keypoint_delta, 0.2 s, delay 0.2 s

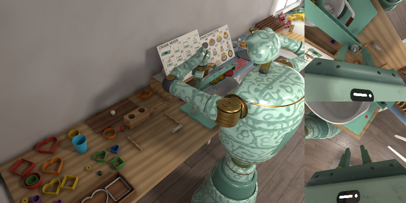R 679 824 1333, -1 100 -1, 6 1 100, 31. L 280 869 1176, 0 100 0, -30 0 -95, 42. Base. Camera 1943, 0 65 76, 100 0 0

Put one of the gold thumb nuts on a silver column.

R500500500 L498478499498499495500499504 B500500500
